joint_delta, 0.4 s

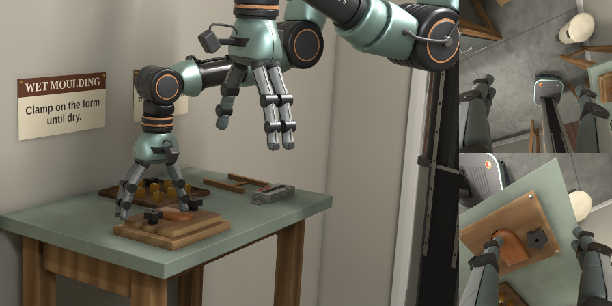R joints 17 -3 65 -4 -82 0, 504 -212 67, 0 -1 -100, 100 2 0, 114, tips 0 -63 150, 12 68 149, -12 68 148. L joints 33 -3 83 -3 -116 90, 569 215 295, 0 0 -100, 0 -100 0, 126, tips 0 75 145, 12 -74 147, -12 -74 147. Torso joints 945. Base. Camera 1120 1073 469, -51 -84 -20, -86 51 5

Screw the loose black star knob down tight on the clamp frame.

R500500500500500500458t500514502i500469504m500469504 B500500500
